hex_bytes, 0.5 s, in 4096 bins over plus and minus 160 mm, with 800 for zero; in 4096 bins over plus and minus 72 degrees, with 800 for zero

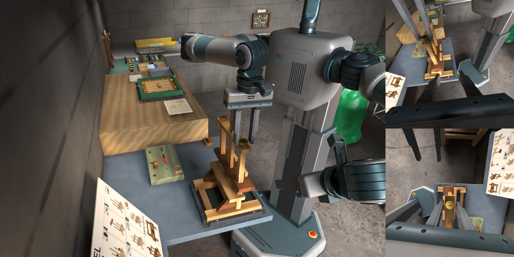R 146 432 665, -1 100 0, -99 -1 -14, 37. L 259 491 538, -19 66 73, 97 0 26, 60. Base. Camera 759, -1 50 86, 100 3 0

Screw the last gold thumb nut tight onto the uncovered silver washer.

8038098038027FF7D4FF380080080080080080088C800800800
